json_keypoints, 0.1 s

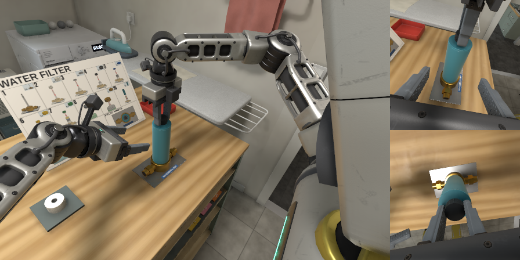R 490 -209 215, 0 0 -100, -1 -100 0, 31. L 499 -100 200, -6 -86 -50, -100 7 0, 84. Base. Camera 171 179 584, 36 -69 -63, -83 -54 13
{"right": {"points": [489.7, -208.5, 334.8, 489.7, -183.7, 214.7, 489.4, -234.2, 214.9]}, "left": {"points": [506.1, 3.9, 259.6, 447.2, -96.4, 199.9, 550.9, -103.3, 199.7]}, "base": [0.0, 0.0, 0.000]}

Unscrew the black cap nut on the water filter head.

{"right": {"points": [488.8, -209.3, 334.5, 485.6, -199.7, 214.5, 493.2, -218.2, 214.5]}, "left": {"points": [506.1, 3.8, 259.6, 447.1, -96.5, 199.8, 550.9, -103.4, 199.6]}, "base": [-0.3, -0.1, 0.000]}
